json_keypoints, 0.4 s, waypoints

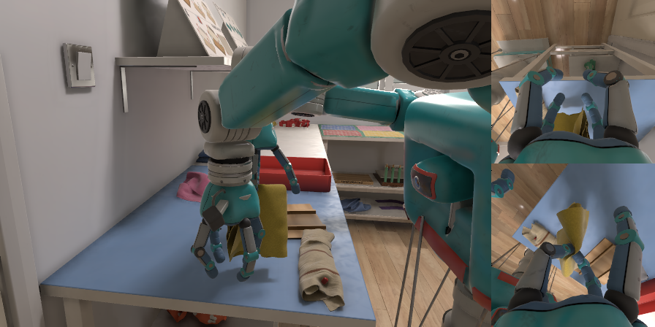R 466 48 175, 0 1 -100, 2 -100 -1, 0, tips 0 -7 121, 76 0 122, 0 7 120, -75 0 122. L 483 208 110, 0 0 -100, 74 67 0, 44, tips 0 29 123, 29 0 123, 0 -29 123, -28 0 123. Base. Camera 405 646 371, 12 -96 -24, -99 -13 0
{"right": {"points": [465.6, 47.4, 295.2, 466.0, 58.4, 175.3, 466.3, 38.4, 175.2], "thumb": [0.0, -6.6, 120.8], "index": [75.7, 0.0, 121.7], "middle": [0.0, 6.7, 120.0], "ring": [-75.4, 0.0, 122.0]}, "left": {"points": [483.1, 207.3, 229.5, 506.9, 229.1, 109.6, 459.7, 186.3, 109.4], "thumb": [0.0, 28.5, 123.2], "index": [28.6, 0.0, 123.3], "middle": [0.0, -28.5, 123.2], "ring": [-28.5, 0.0, 123.2]}, "base": [0.0, 0.0, 0.000]}

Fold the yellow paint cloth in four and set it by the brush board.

{"right": {"points": [447.1, 57.3, 287.3, 447.4, 68.3, 167.4, 447.7, 48.3, 167.2], "thumb": [0.0, 9.4, 109.4], "index": [75.4, 0.0, 121.9], "middle": [0.0, -16.3, 101.5], "ring": [-75.3, 0.0, 122.1]}, "left": {"points": [483.1, 207.2, 229.5, 507.0, 229.1, 109.6, 459.7, 186.2, 109.4], "index": [28.9, 0.0, 123.6], "middle": [0.0, -28.9, 123.3], "ring": [-28.8, 0.0, 123.3]}, "base": [0.1, 0.0, 0.000]}
